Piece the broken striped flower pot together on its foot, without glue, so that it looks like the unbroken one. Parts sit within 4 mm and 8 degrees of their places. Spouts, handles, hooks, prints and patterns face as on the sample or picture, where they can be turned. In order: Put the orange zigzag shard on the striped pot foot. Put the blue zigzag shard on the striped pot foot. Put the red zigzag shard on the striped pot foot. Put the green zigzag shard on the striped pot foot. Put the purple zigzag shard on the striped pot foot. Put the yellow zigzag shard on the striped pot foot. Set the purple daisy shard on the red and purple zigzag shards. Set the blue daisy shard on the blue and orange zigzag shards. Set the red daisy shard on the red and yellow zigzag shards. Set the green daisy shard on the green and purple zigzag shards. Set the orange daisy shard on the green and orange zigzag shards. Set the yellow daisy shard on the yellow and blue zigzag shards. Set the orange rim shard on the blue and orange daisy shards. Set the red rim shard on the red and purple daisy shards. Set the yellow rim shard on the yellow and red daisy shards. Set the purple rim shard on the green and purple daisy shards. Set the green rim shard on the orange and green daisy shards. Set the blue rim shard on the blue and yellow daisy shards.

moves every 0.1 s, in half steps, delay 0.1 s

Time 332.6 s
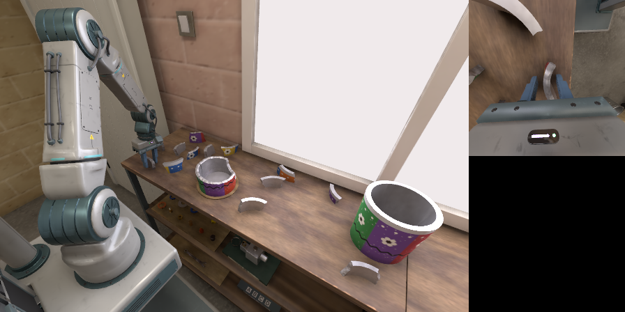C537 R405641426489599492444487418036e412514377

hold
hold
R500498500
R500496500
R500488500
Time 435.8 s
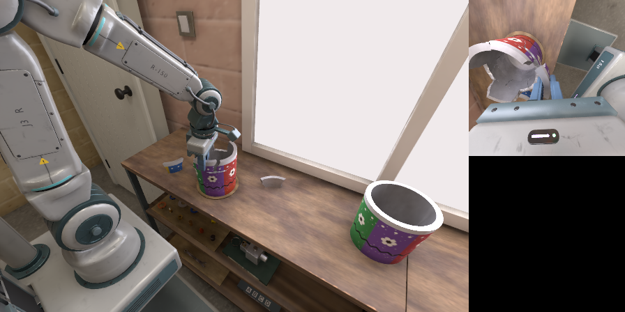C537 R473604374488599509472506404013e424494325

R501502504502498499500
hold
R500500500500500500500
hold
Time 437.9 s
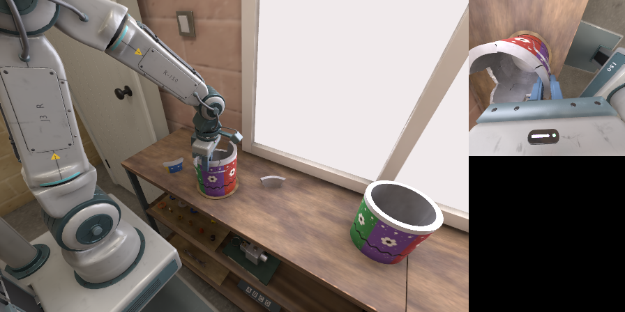C537 R474609379488599510472507404013e429495331

hold
hold
hold
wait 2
R500500500500500500525
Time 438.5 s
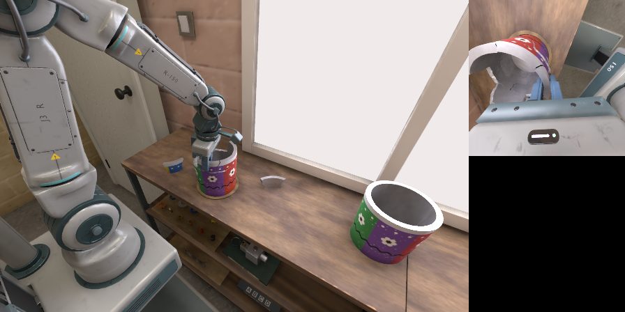C537 R474609379488599510472506404013e429495331

hold
hold
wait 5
R500496500
R501488498
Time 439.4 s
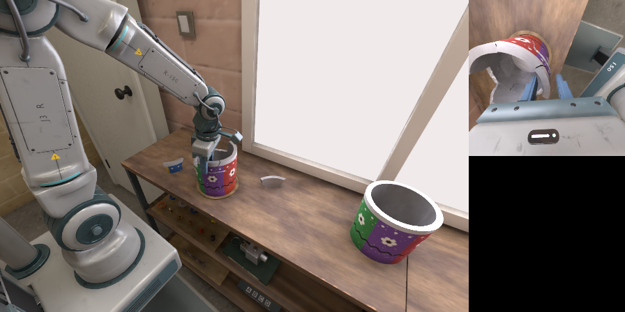C537 R474609379488599510472506404038e429495331

R505478496
R511462495
R521450494498500501500
R545452490496496499500
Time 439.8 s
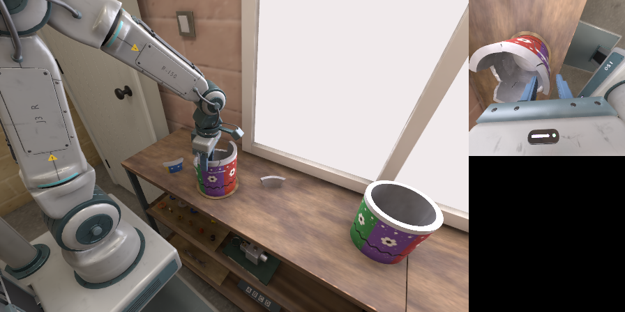C537 R476603378488599510472506404038e426494328

R573466488493494498500
R599488491493492498500
R616508499491490498500
R620530512489488497500
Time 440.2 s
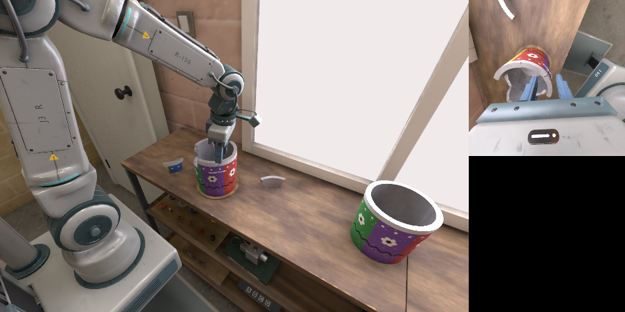C537 R493597376489599505477502403038e436497336

R617546524489488497500
R605562535491488496500
R595574544493490496500
R580584548493490496500
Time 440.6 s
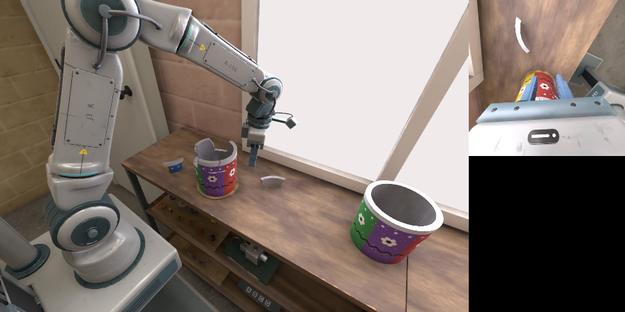C537 R516607382490599496485495401038e455509352

R565586548493492498500
R549578542495494497500
R536564532498496499500
R520546521499496498500
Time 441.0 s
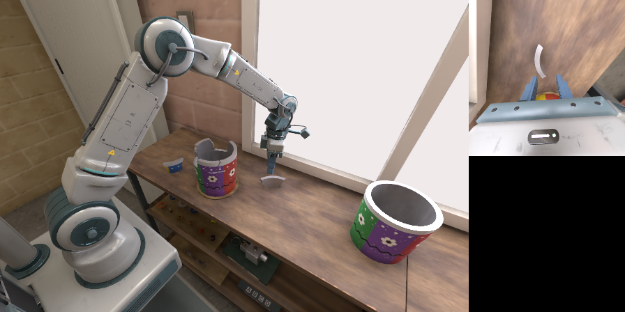C537 R529623390492599491490490401038e466520362

R511530511499498498500
R504514505
R501504502
hold
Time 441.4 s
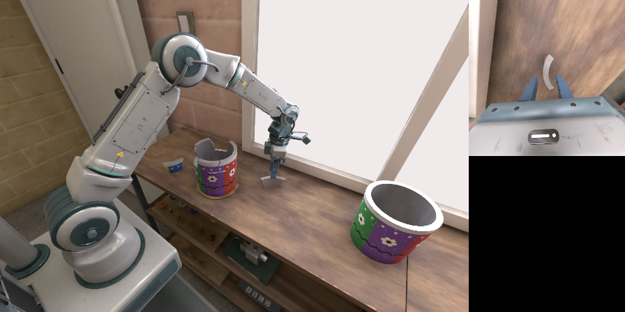C537 R532630393493599490492489401038e470525366

hold
R500506500
R500516500500498500500
R499528498
R499536496502498499500
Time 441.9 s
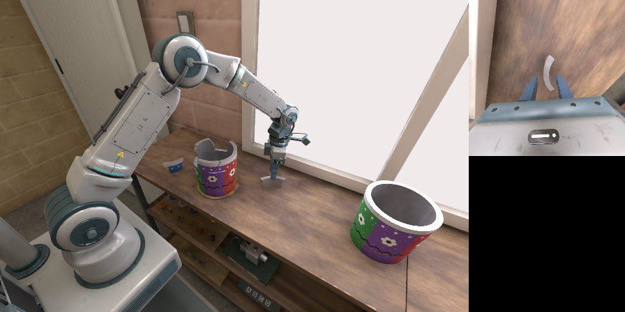C537 R532632393493599490492489401038e471526366

R499538496
R497536497
R498526499
R499516498
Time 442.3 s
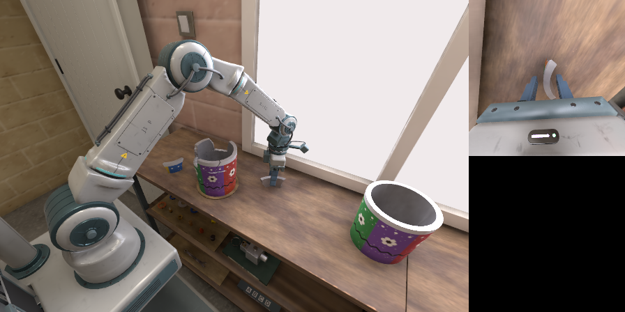C537 R531639393493599491493490401038e472529367

hold
hold
hold
R500500500500500500462
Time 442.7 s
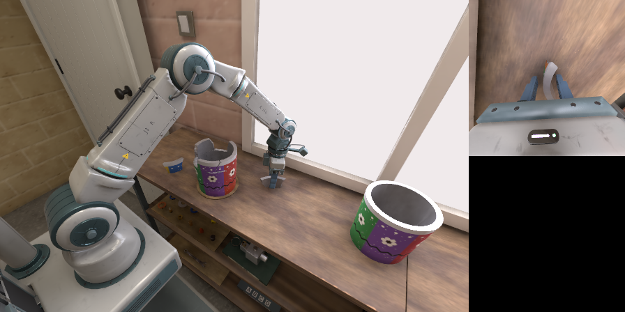C537 R531641392493599491493490401038e473529367

hold
hold
hold
hold
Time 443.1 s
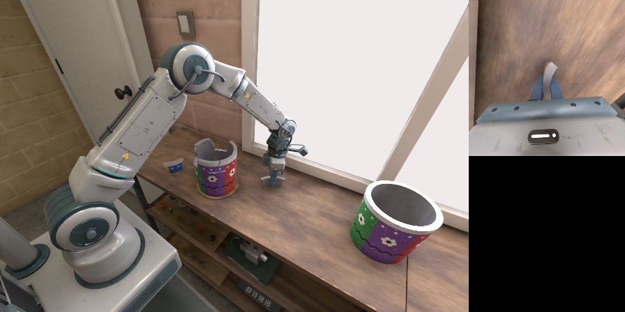C537 R531641392493599491493490401013e473529368

R500496500
R500488500
R500476500
R500456500
R500436500
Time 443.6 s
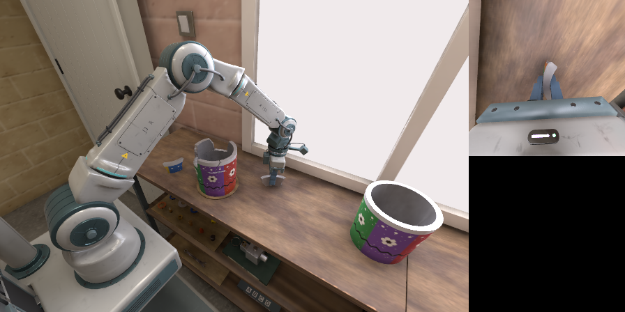C537 R531638392493599491493490401013e471527366

R500412500
R498394501
R494382500500496500500
R490376501500490500500
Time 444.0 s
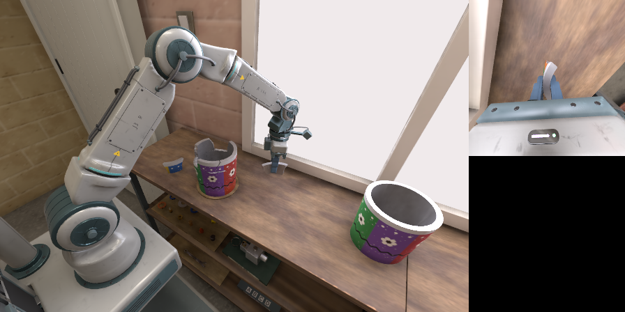C537 R531618392493599491493491401013e465518361

R479374500501484502500
R465380499501474502500
R443400497501460502500
R426420496502446499500
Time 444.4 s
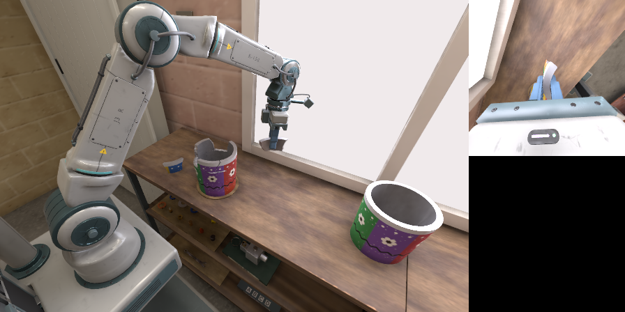C537 R525593392494599491509491401013e454509354

R410444496502432501500
R397462495501424502500
R393480495499422502500
R393488495499420502500
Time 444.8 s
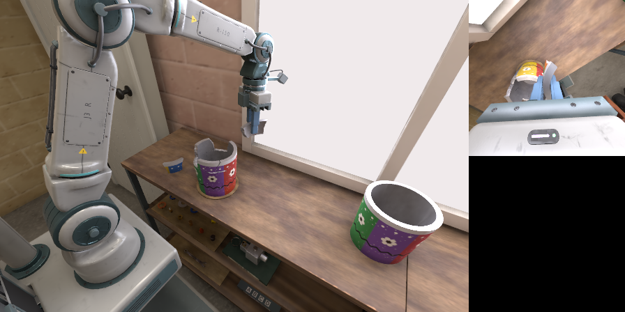C537 R508582391498599490550492414013e443501345

R393492495499420502500
R393494495499422502500
R393498495497422503500
R395506494495422504500
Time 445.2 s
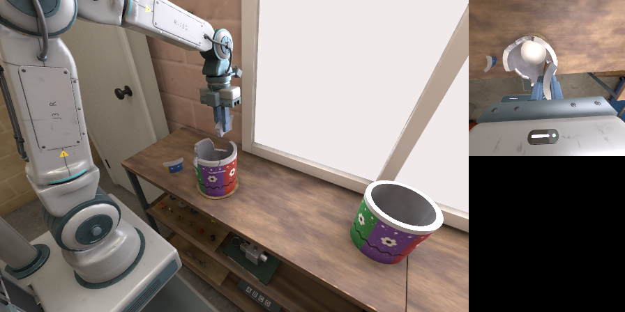C537 R485581390504599489589492456013e429495333

R401520494494426502500
R412536496494434502500
R431560496495448504500
R452578499497464503500
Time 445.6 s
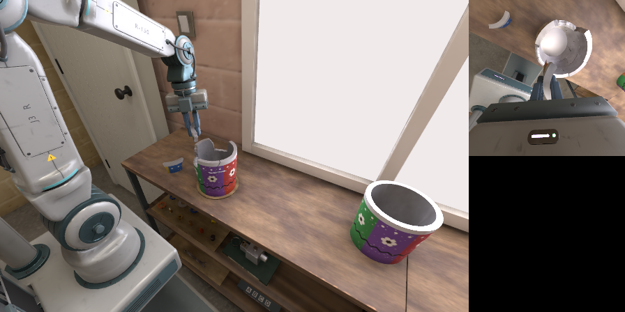C537 R462586389509599488599492514013e420494325

R475580501498478501500
R490572501498488501500
R502552501
R506532500
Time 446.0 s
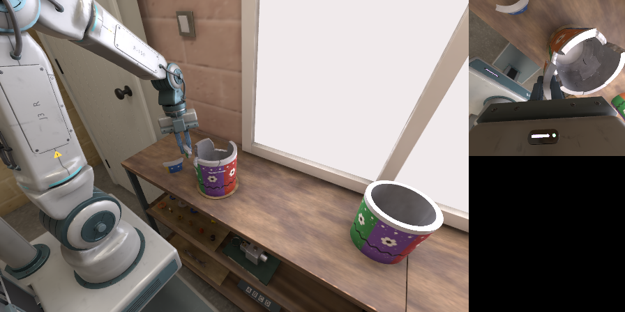C537 R458603389510599488596494529013e423495331

R504514501
hold
hold
hold
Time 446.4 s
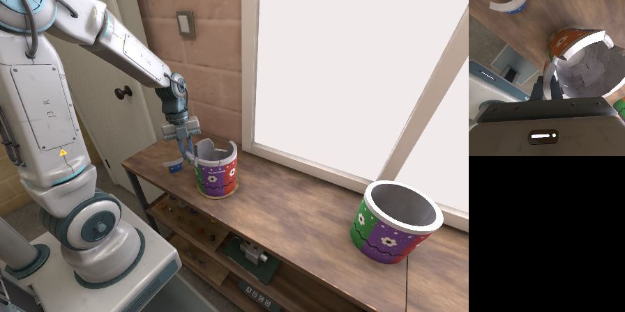C537 R458606389510599488596494528013e424495333

R502500499
R506500500
R509500502
R509500504
R509502504
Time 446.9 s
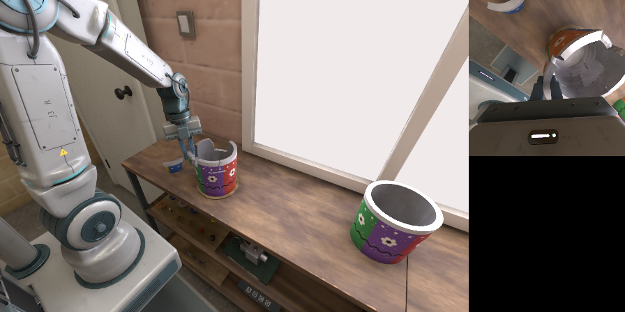C537 R460606390510599488596494528013e425495333

R509504504
R509504504
R509504502502502499500
R507504502
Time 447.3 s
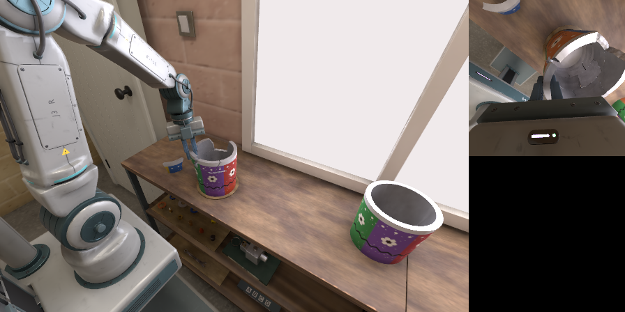C537 R462607390510599488596494528013e426495335

R504506501
R504508501
R504508501
R502508501
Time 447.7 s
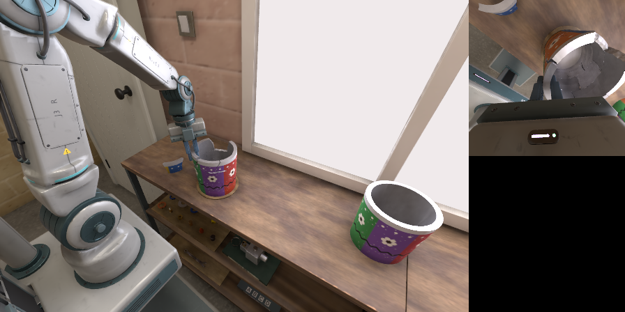C537 R463608391510599488596494527013e427496336

R502510499
R500508500
R500506500
R500504500
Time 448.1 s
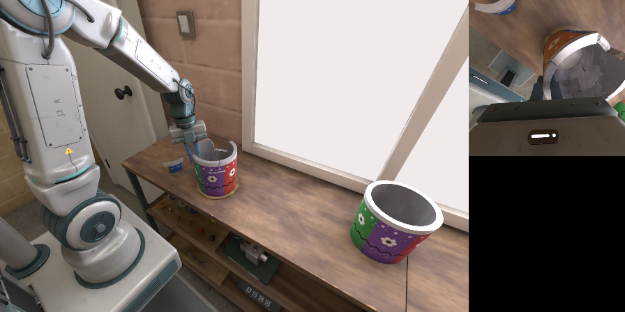C537 R463610391510599488596494527013e427496337

hold
R500500500
hold
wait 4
R502500499500500500525
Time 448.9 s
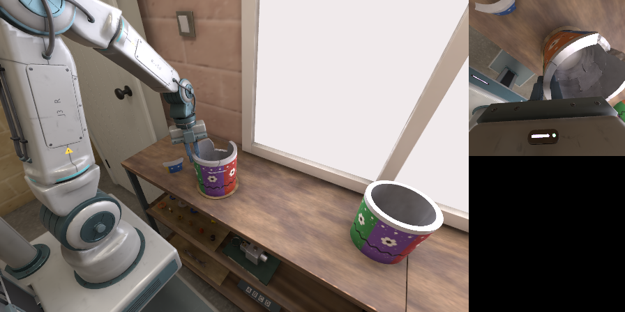C537 R463610391510599488596494527013e427496337

hold
R500500500
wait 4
R500498500
R500494500
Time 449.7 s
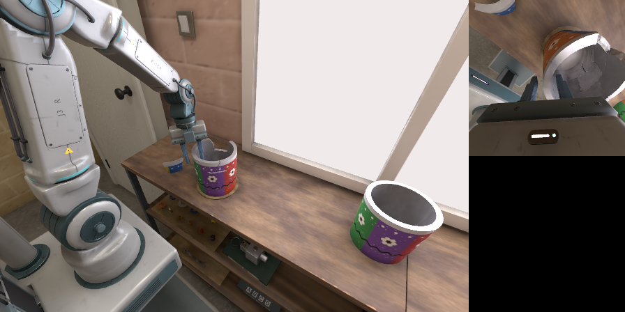C537 R463610391510599488596494527038e427496337

R498486501
R497474503
R494454508500502500500
R489440511500510500500
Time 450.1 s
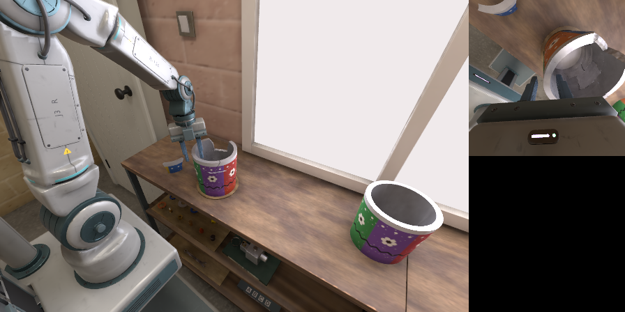C537 R463606391510599488596493527038e425495334

R479432520504526499500
R470438527506540498500
R462458534508552498500
R456490537508562498500
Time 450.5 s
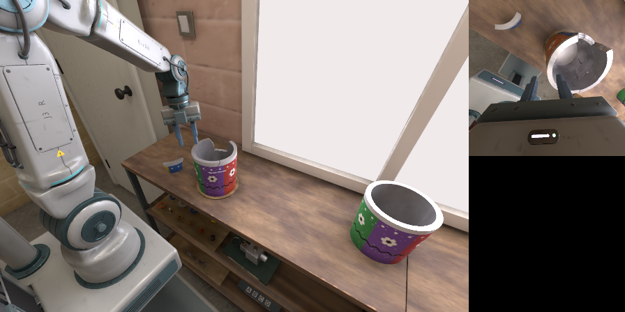C537 R457593396509599490600492505038e422494330

R453532540508570498500
R449566541508574498500
R446588544508576500500
R446594544510576499500
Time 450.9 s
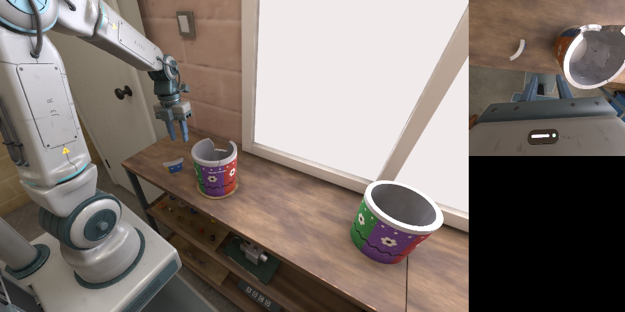C537 R447601404506600492589492455038e425496340

R447594542508574500500
R452586538506568500500
R461572532506556500500
R471556523504542501500
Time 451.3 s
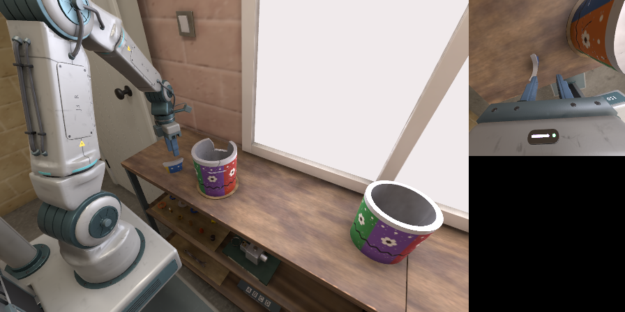C537 R436620413502600495556495417038e426501355

R483538513502526501500
R492524508502514501500
hold
R499502498
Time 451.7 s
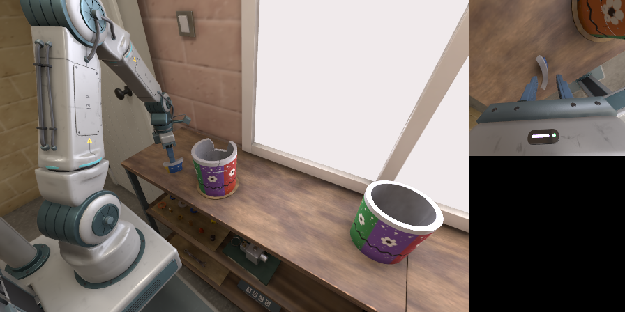C537 R433628416501600497540497409038e426503360

hold
R500500500
R500502500
R501510502
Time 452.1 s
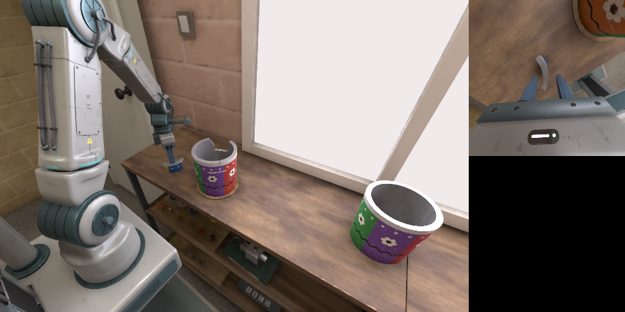C537 R433628416501600497541497409038e426503360

R502522501
R503534503
R502542501499500498500
R502544499
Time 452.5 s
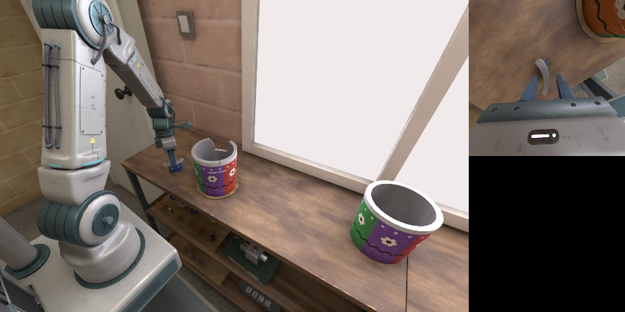C537 R433633416501600497541497409038e427505363

R500538500
R502526499
R502516499
hold
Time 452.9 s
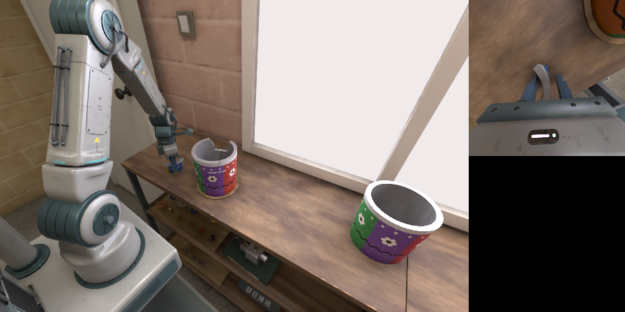C537 R434641416501600497541497409038e428509370

hold
hold
R500500500500500500462
hold
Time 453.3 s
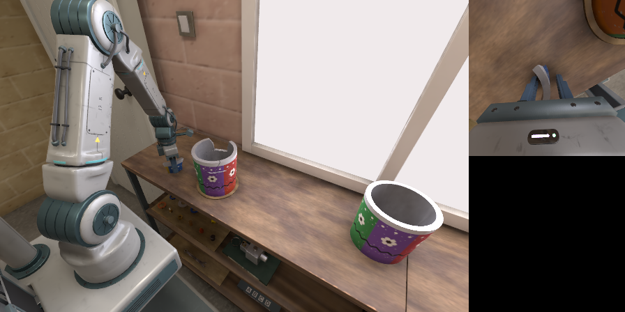C537 R434641416502600497541497409021e428509370

hold
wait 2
R500496500
R500488500
R502480501500498500500
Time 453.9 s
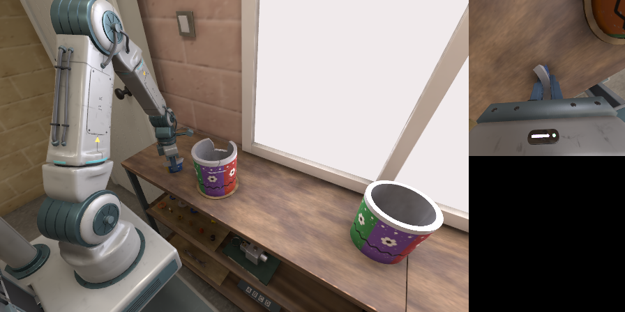C537 R434640416502600497541497409013e428509369

R509474504500488500500
R516470506499478502500
R525470510499466502500
R535472513499454502500
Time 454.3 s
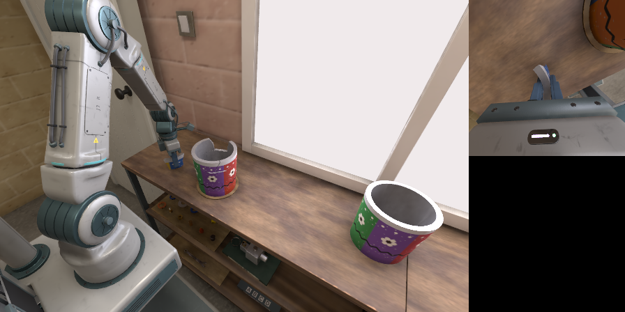C537 R437634418501600497554496416013e430507365

R544472517499440502500
R552470521499430504500
R555468526499426504500
R557466528501424504500
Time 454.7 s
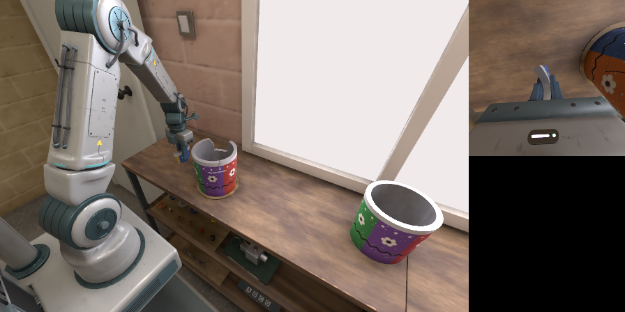C537 R447628422501600496587498451013e437507363

R557466528501422504500
R557466528499422504500
R557466528499422504500
R556464524499422504500
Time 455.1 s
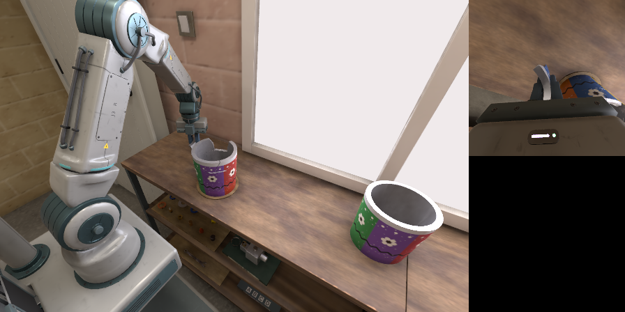C537 R460620428500600496600500506013e446509362

R558464515501422504500
R557466505501422504500
R560464492501422504500
R559464480501424504500
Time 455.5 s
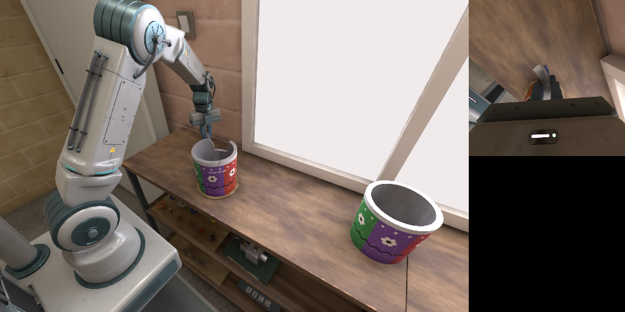C537 R472613429500600495581503559013e454510358

R557468467501426504500
R551472461499432504500
R545478459499442504500
R535486463501454504500
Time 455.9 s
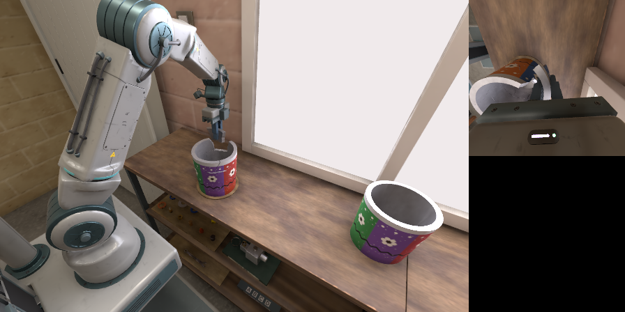C537 R483607422499600495543505590013e459509350

R521498469501468502500
R511506478500482500500
R503506489500492500500
hold
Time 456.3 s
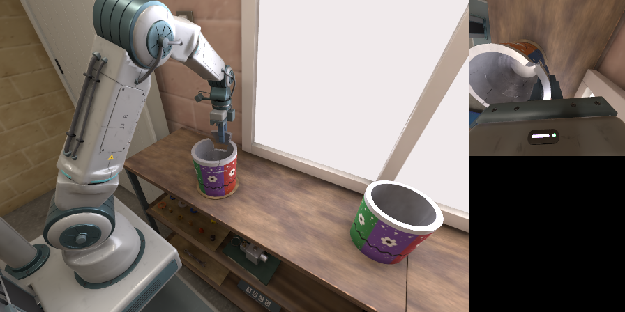C537 R486607417499600495528505596013e460509347

hold
hold
R499500496
R497502490
R497502488
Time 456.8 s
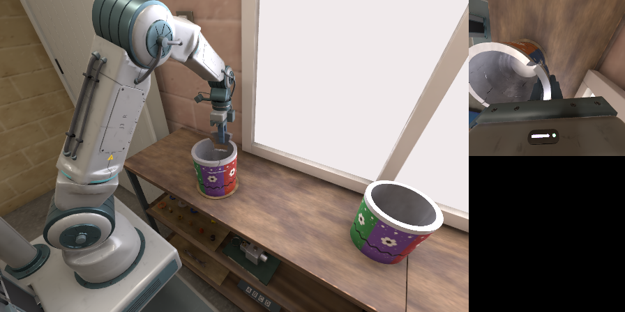C537 R486608416499600495528505596013e459508346

R497502488
R497504490
R495504491
R495506491
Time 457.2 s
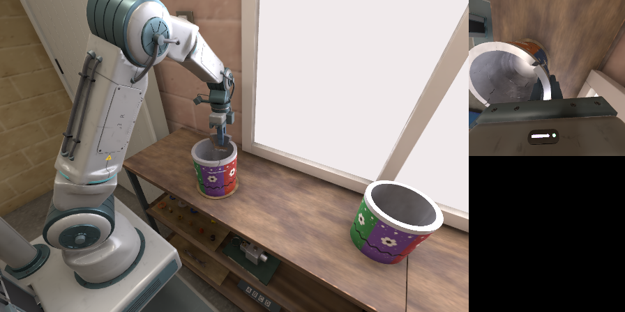C537 R485609414499600495528505596013e459507345

R498508492
R500508494e507502496
R499510496
R499510496
